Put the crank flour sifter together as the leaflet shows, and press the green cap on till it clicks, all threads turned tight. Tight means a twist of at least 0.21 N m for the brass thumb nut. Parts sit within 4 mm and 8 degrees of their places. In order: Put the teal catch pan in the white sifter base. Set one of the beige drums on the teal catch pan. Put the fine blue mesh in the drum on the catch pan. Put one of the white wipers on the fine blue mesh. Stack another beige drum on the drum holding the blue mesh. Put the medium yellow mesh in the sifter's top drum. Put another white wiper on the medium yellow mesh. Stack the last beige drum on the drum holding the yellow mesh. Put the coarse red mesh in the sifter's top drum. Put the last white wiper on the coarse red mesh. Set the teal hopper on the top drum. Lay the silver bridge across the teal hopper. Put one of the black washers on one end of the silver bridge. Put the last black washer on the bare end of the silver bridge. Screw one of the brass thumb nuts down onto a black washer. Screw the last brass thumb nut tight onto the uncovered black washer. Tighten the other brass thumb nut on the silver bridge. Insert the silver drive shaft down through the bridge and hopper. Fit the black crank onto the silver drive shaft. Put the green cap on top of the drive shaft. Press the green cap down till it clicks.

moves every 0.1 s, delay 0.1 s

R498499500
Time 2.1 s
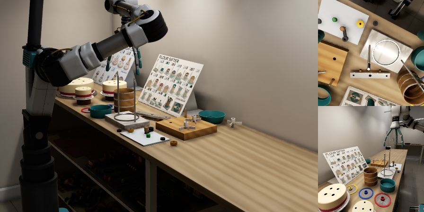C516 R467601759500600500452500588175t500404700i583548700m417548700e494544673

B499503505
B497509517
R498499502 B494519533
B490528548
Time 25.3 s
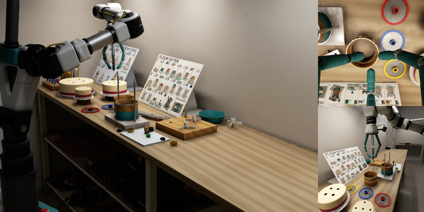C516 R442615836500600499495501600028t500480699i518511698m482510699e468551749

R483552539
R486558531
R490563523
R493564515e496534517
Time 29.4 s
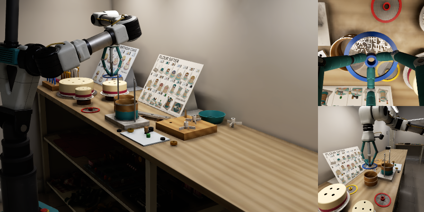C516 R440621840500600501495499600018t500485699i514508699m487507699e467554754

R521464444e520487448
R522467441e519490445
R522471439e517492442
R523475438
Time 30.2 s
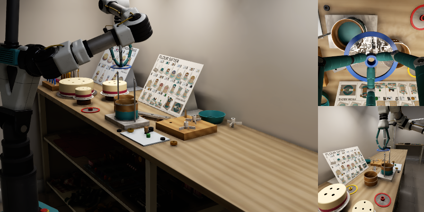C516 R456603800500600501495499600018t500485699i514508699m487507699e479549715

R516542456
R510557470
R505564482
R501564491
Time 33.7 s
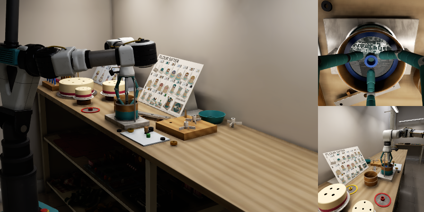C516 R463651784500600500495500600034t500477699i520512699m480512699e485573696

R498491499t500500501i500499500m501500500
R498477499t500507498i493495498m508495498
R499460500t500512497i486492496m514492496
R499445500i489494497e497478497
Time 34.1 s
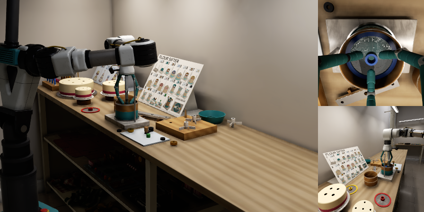C516 R463647784500600500495500600027t500480698i518510698m483510698e485572695

R499435500500501500500t500496502i505503503m495503503e495474499
R502431497500502500500i509505504m491505504e494473497
R507430494500504500500e494476495
R517437486500507500500e494482488
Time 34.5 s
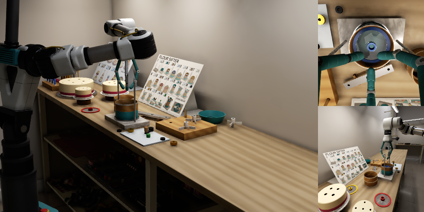C516 R463626784500600501496499600029t500478699i518510700m482510700e484564695

R530446478500512500500
R541465470499516500500
R550485465499519500500
R554504462499520500500
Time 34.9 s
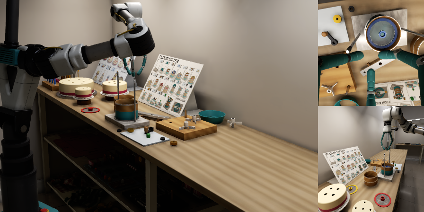C516 R474609776500600500510500599031t500478700i519511700m481511700e482559689

R554517462500521499500
R553525462500521499500e495522465
R552529463499520499500
R551529464499520499500
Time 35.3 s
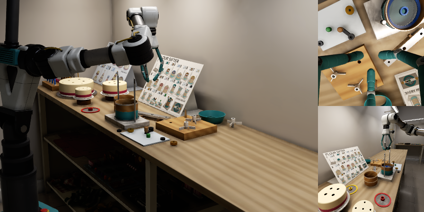C516 R493615763500600500534500594031t500478700i519511700m481511700e481566677

R551529464500520499500
R551530464500520499500
R552529464500520499500
R551529464500520499500
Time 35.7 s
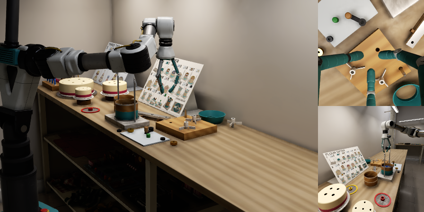C516 R511625751499600500555500583031t500478700i519511700m481511700e479573668

R551530464500520499500
R545534467500517499500
R536539474500514499500
R523539482499509499500
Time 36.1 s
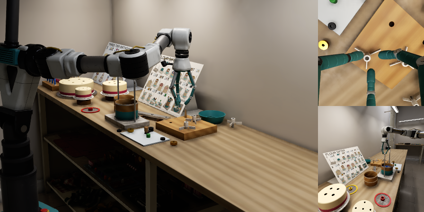C516 R528637739499600500572500569031t500478700i519511700m481511700e477577664

R512532491
R504521497500502499500
hold
R498503500
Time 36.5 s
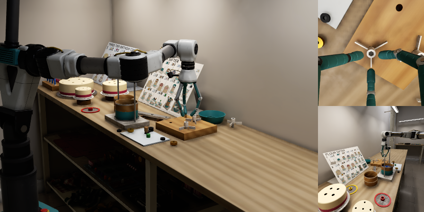C516 R533648736500600500576500564031t500478700i519511700m481511700e477580663

hold
hold
hold
R498503500
R498508500
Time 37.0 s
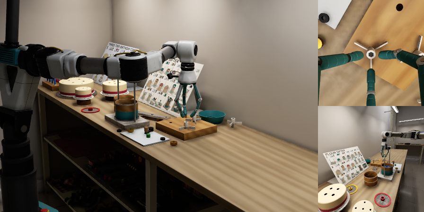C516 R533648736500600500577500564031t500478700i519511700m481511700e477580662

R498518499e501500500
R499524499
R499523500
R499517500
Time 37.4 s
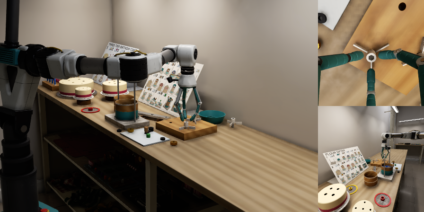C516 R533653736500600500577500564031t500478700i519511700m481511700e477581662

R498509500
hold
hold
R499499500t500503500i497498500m503498500
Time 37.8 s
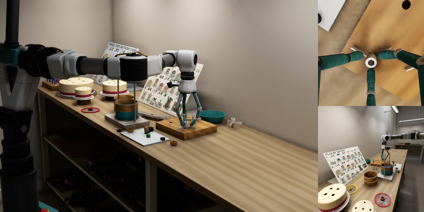C516 R533658736500600500577500564031t500478700i519511700m481511700e477581662

Rt500509500i492496500m508495500
Rt500502499i496498499m503498499
Rt500510497i487492495m513492495
Rt500501500i499499500m504498500
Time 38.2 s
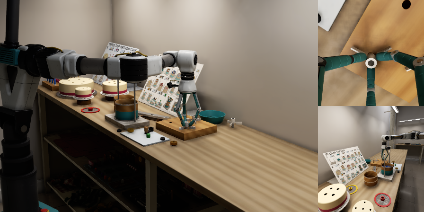C516 R533659736500600500577500564019t500484699i514508700m487508700e477581662

Rt500508498i491495497m509495497
Rt500516494i479488491m520489491
Rt500520492i473484487m524486488
R498497499t500516495i480486491m519489492
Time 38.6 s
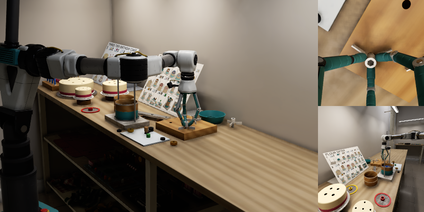C516 R533659736500600500577500564014t500485699i512508699m490506699e477581662

R498492499t500515495m518489492
R498485500i482485491
R497471501500499500500
R493460504500498500500
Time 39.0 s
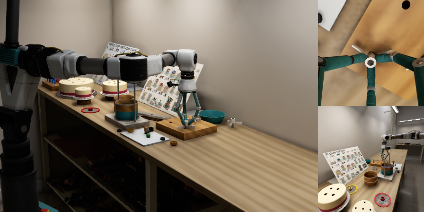C516 R533657736500600500577500564013t500486698i511508699m490506698e477581662

R480454512500493500500
R467455521500489500500
R457458528499485500500i482484491m517489492
R454461530499484500500
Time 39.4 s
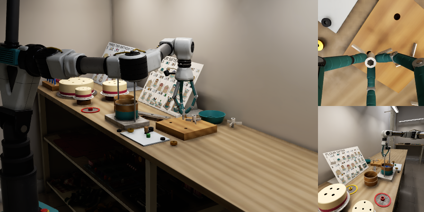C516 R528643739500600500572499569013t500486698i511508698m490506698e477579662

R452462531500483500500
R452462531500483500500
R452462531500483500500
R452463531500483501500
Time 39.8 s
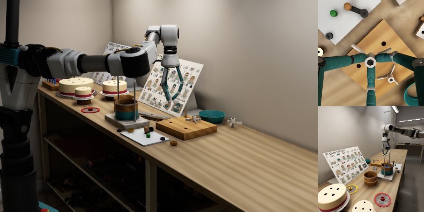C516 R513630750501600500557499582013t500485698i511508699m490506698e478576666

R452463531500483501500i482483491m517489493
R452462530500483501500e503474522
R451462531500482501500
R451462531500482500500
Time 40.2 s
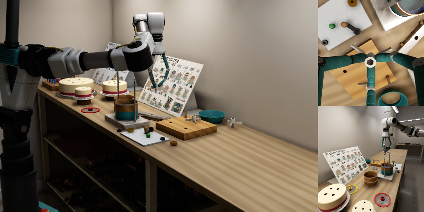C516 R497618760501600500540500592013t500485698i512507699m491506698e480570674

R450465532500482500500
R450470532500482500500
R448482533500482501500e501479533
R448496533500482501500
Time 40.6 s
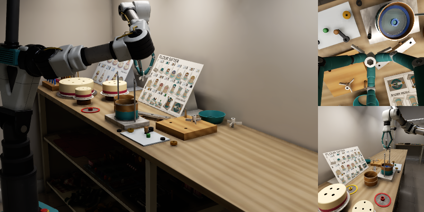C516 R480607771501600500519500598013t500485698i512507699m491506698e481561684

R455519529500484501500
R465538523500487500500t500517494i482483491m515489493
R477555514500492500500
R487561507500495501500e506522501
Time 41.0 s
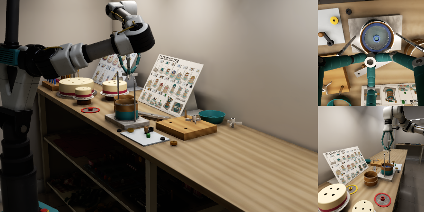C516 R465610782501600500500500600013t500485698i512507699m491506698e482557695

R493560502
R497554500
R498541500501500500500
R498528500
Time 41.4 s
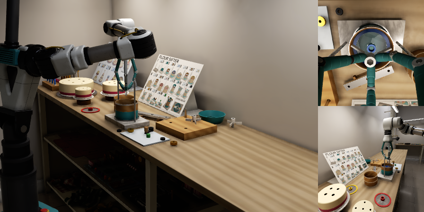C516 R462631784500600499496501600013t500485698i512507699m491505698e484564696

R499514500
hold
hold
R498499500i483483491m514490494
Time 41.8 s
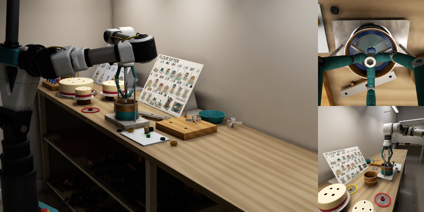C516 R462638784500600500496500600013t500485698i512507699m491505698e485568695

hold
hold
R499499500500499500500
R499501501499498500500
R500503502498496500500
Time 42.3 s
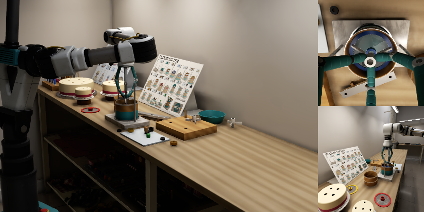C516 R462639784500600500495500600013t500485698i512507699m491506698e485568695

R499504503497495501500
R499505503497495501500t501518494m513489494
R499506502497496501500
R499506500
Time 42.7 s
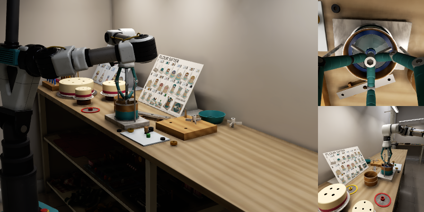C516 R462640784499600497490503599013t500485698i512507699m491505698e485568698

R499506500
R499506500
R499506500
R499506500t501518493i482482490m512490494
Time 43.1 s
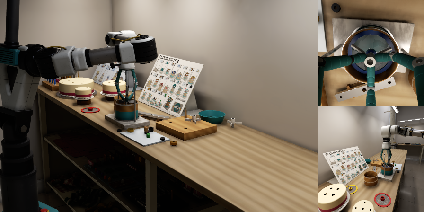C516 R462643784498600495489504599013t500485699i512507699m491505698e485569699

R499506500
R498506500
R498506500
R498506499
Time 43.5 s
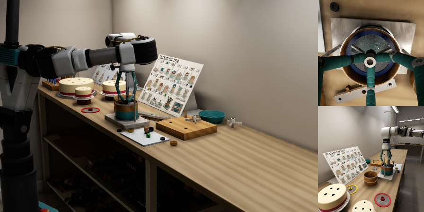C516 R462646785499600495489504599013t500485698i512506698m490505698e485570699

R499504499
R499502500
R499500500
Rt501519493m511490495
Rt501520493i481481490m513489494
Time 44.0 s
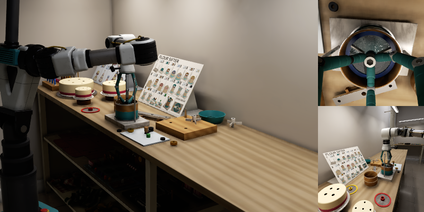C516 R462647784499600496489504599013t500485698i512506698m490505698e485571699

Rt501523491i478479488m516487492
Rt501518494i482484491m513490494
Rt500506498i494494497m504497498
Rt500499500i501500500m499500500
Rt500499500i501501500m499501500
Rt500498500i501501500m499501500
Rt500498500i502501500m498501500
Rt500494500i506503500m493504500
Rt500494501i508504501m489506501
Rt500496501i509505501m488507502
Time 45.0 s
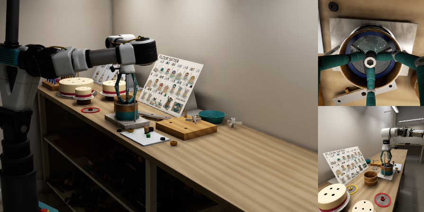C516 R462647784499600496489504599025t500478698i516509698m486508698e485571699

Ri507504502m490505502
R499499500i506504501m493504501
R499494500t500501500i501501501m498502501
R499486500t500507498i491495498m509495498
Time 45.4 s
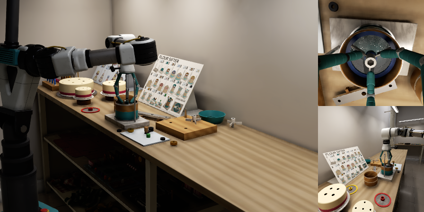C516 R462647784499600496489504599040t500476699i524513699m476514699e485571699

R498470500t500514496i480488494m521488494e498487497
R498456500t500516495i478487492m523487492e497480497
R498443500t500496500i499500499m501499499
R498437501t500463506i533520507m467519507
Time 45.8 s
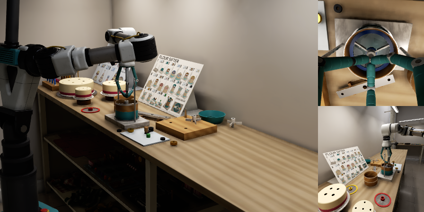C516 R462637784499600496489504599000t500491695i505502694m495502693e485567699

R497434506t500444505i552531506m448530506
R495435514500500499500t500457501i543525502m457525502
R493445530501501499500e492472531
R492458544501502499500e491474540
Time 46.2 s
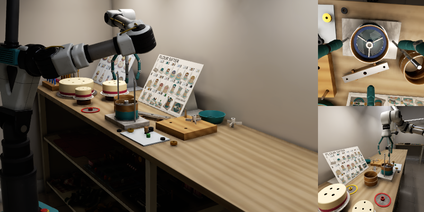C516 R462615787499600496489504599117t500434700i556533700m444532700e483559701

R491478556501502499500
R490494562502503500500
R489509564
R490518563502503499500
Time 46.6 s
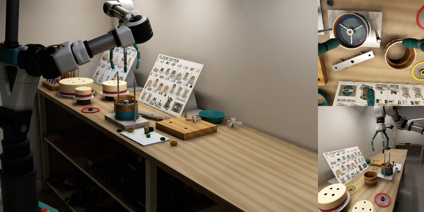C516 R459608806499600497492503600124t500432700i559534700m441534699e480551718

R491528558502502499500e490510548
R491537552502502498500
R493548541502502499500
R494555531e498524524
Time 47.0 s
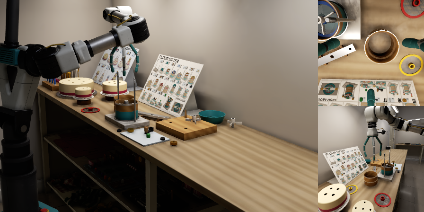C516 R457618826500600498494502600124t500432700i559534700m441534699e476554736

R497557519502501500500
R498553510
R498541504
R498529501
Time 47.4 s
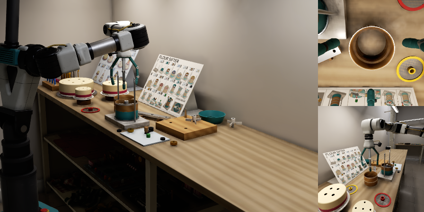C516 R456638833500600500495500600124t500432700i559534700m441534699e475562743

R498515500
hold
hold
hold
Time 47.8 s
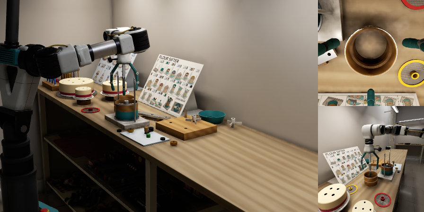C516 R456643833500600500495500600124t500432700i559534700m441534699e476566743

R499504500
R499511500
R499521500
R499528500e501512503
R499528499e501511502
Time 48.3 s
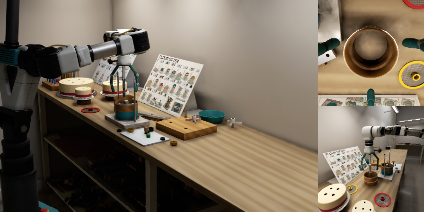C516 R456647833500600500495500600124t500432700i559534700m441534699e477568743

R498522500e501510501
R498512500
hold
hold
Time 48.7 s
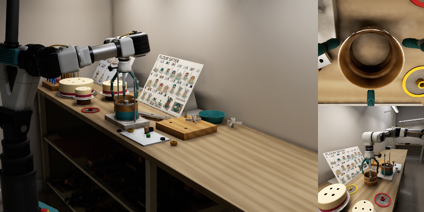C516 R456655833500600500495500600124t500432700i559534700m441534699e477571744

Rt500502500i498499500m503499500
Rt500508500i493496500m508496500
Rt500511500i490494500m511494500
Rt500511500i490494500m509494500
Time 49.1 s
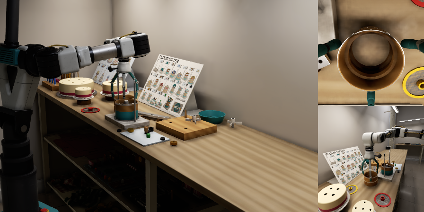C516 R456656833500600500495500600113t500437700i555532700m446531699e477571744

Rt500504500i495497500
Rt500509500i486492500m514492500
Rt500516499i478486499m523487499
Rt500517499
R499498499
R499492499i478487498
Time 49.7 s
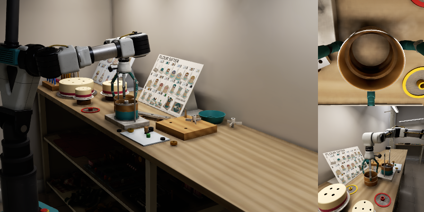C516 R456656833500600500495500600106t500441699i552530700m450530699e477571744

R499484500
R499468500
R498454500
R498441500
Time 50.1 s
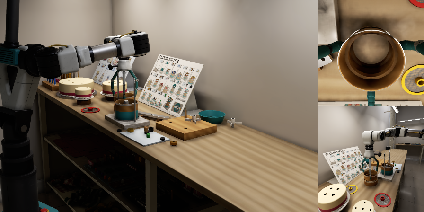C516 R456651833500600500495500600105t500441699i552530700m450530699e477569743

R498433499e494471498
R499430495e493467496
R499430490e494468492
R500433480e497470484
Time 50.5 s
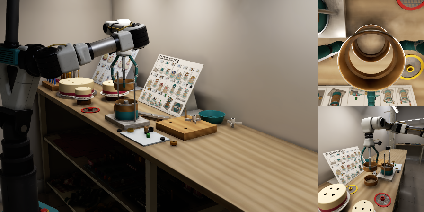C516 R456630833500600501495499600105t500441699i552530700m450530699e475560742

R502438470
R504447458
R505456448
R507466440
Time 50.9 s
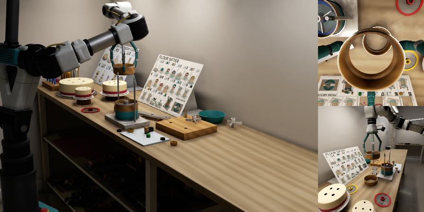C516 R457609824500600501495499600105t500441699i552530700m450530699e475550734

R507474436
R507485433499500500500e511504440
R507498434e509508439
R506519442
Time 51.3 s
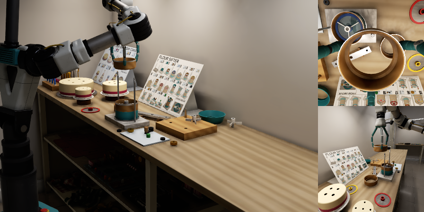C516 R460600803500600501495499600105t500441699i552530700m450530699e479549715

R505538453
R503555470
R501562484
R499562494e507529489
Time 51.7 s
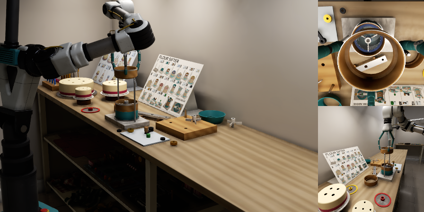C516 R462610785500600501495499600105t500441699i552530700m450530699e482556698

R498558498e505523493
R498545500
R498531500
R498516500
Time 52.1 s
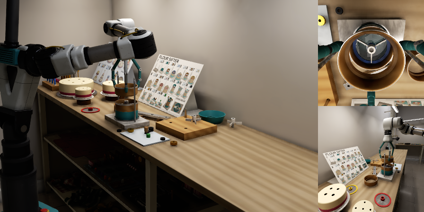C516 R462631784500600500495500600105t500441699i552530700m450530699e484564695

hold
hold
hold
R499498500
